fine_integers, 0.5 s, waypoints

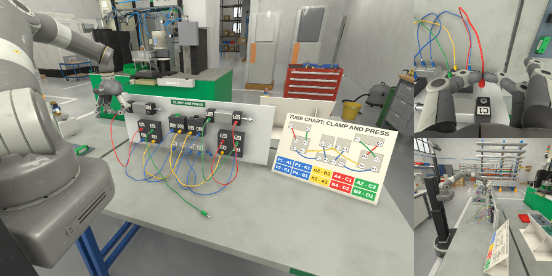R 688 276 1043, -1 -1 -100, 12 99 -1, 2, tips 0 -15 159, 30 95 176, 0 11 160, -30 104 173. Base. Camera -166 -378 1392, 87 19 -45, 21 -98 -2
68808,27610,104279,-1938,-31293,182,209,0,-1471,15852,3034,9503,17636,0,1069,16033,-3034,10427,17267,0,0,0

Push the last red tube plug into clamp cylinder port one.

71807,28145,103152,-2042,-31341,48,0,0,-127,14996,3034,9572,17582,0,-1080,14585,-3034,10783,17026,-14,0,3
